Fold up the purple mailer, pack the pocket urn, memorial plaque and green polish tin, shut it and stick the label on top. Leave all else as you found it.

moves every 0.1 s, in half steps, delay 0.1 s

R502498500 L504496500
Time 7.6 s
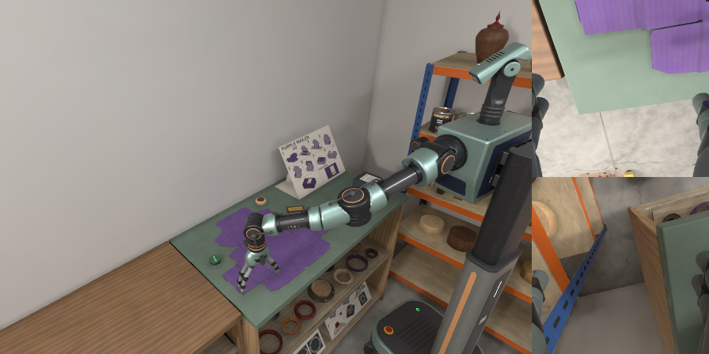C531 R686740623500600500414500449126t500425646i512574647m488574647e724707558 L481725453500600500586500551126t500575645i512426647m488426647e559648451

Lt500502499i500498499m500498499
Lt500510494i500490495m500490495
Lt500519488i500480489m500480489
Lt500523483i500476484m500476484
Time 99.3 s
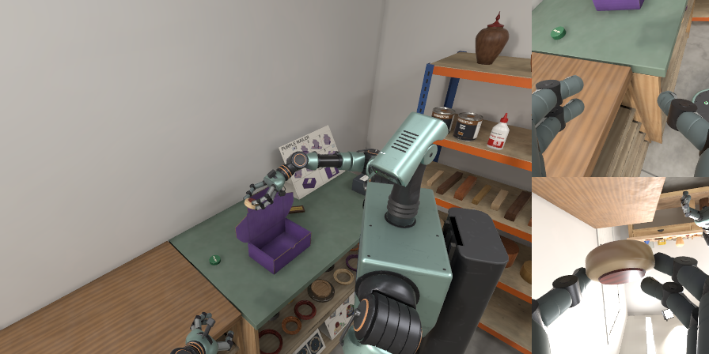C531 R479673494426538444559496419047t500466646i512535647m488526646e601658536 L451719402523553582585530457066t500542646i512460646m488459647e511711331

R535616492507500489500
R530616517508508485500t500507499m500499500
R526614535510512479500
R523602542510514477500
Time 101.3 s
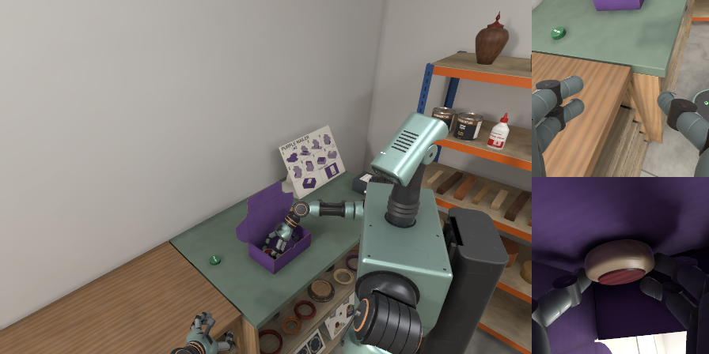C531 R489745506437569465538488408047t500466646i512534647m488525645e604699511 L451719402523553582585530457066t500542646i512460646m488459647e511711331

hold
Rt500503499i500495499
Rt500499500i500499500
Rt500498500i500501500m500502500
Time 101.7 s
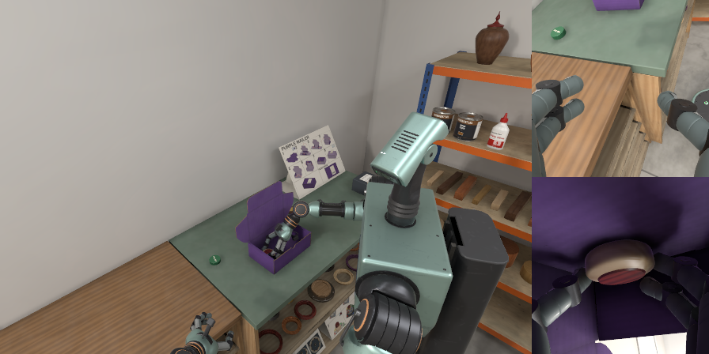C531 R489745506437569465538489408047t500466646i512535647m488525645e604699511 L451719402523553582585530457066t500542646i512460646m488459647e511711331

Rt500497500i500503500m500503500
Rt500497500i500504500m500505500
Rt500493500i500508500m500513501
Rt500491500i500509500m500516501
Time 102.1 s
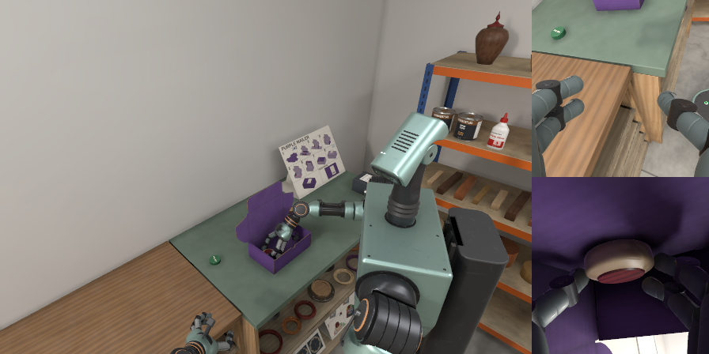C531 R489745506437569465538489408053t500463646i512537647m488528646e604699511 L451719402523553582585530457066t500542646i512460646m488459647e511711331

Rt500493500i500506500
Rm500508500
hold
hold
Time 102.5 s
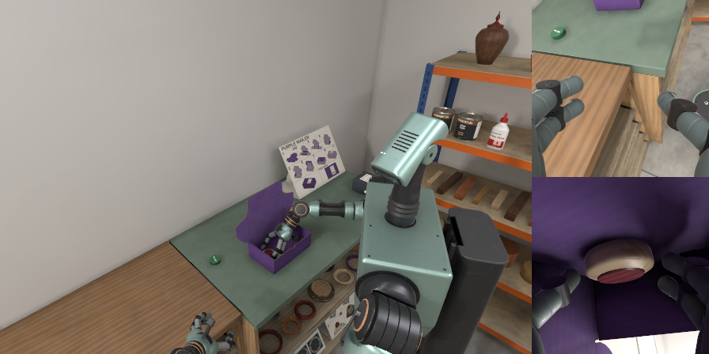C531 R489745506437569465538489408072t500454646i512545647m488543647e604699511 L451719402523553582585530457066t500542646i512460646m488459647e511711331

R502496500
R502490500
R502482500
R500452502505504506500
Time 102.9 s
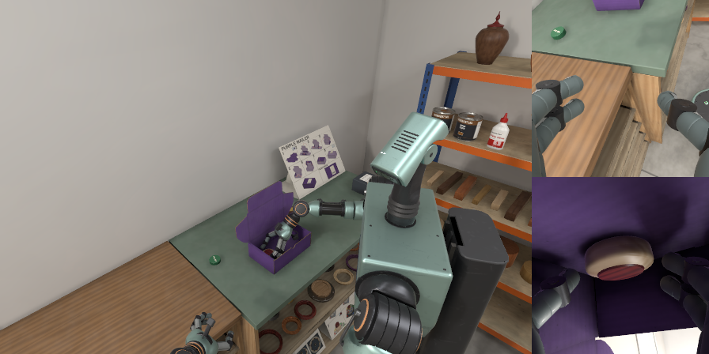C531 R489744506437569465538489408073t500454646i512545647m488544646e604698511 L451719402523553582585530457066t500542646i512460646m488459647e511711331

R498406502513510513500
R504400496522510520500
R512432483530504521500
R518462476536500520500
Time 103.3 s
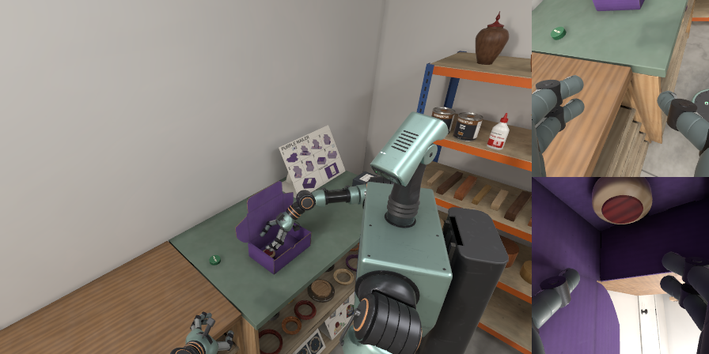C531 R489727506429566477534504406073t500454646i512545647m488544646e609684522 L451719402523553582585530457066t500542646i512460646m488459647e511711331

R518472478538500520500
R521482492540502516500
R523490510543506511500
R522494520543510509500
